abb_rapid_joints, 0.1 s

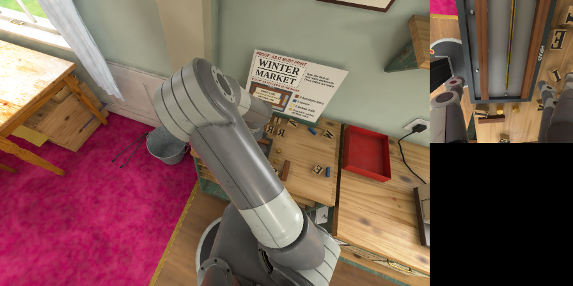R joints -73 46 -54 126 55 42 -38, 463 185 103, 9 -1 -100, 100 -3 10, 152, tips 0 -91 176, 30 124 157, 0 90 178, -30 124 158. Torso joints 887. Base. Camera 2 180 879, 46 17 -87, 35 -94 0
MoveAbsJ [-73.3,46.5,-54.2,126.4,55.2,42.2,-37.7], vmax, fine, tool0;
g_MoveTo 152.3;
Set_thumb [0.0,-90.8,176.1];
Set_index [30.3,124.0,157.5];
Set_middle [0.0,90.4,178.1];
Set_ring [-30.3,123.7,157.7];
Set_torso [886.5];
Set_base [0.0,0.0,0.0];

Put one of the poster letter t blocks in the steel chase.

MoveAbsJ [-72.7,45.7,-53.9,126.9,55.0,41.6,-39.5], vmax, fine, tool0;
g_MoveTo 137.2;
Set_thumb [0.0,-80.0,176.2];
Set_index [30.3,124.9,156.7];
Set_middle [0.0,78.4,178.1];
Set_ring [-30.3,124.8,156.7];
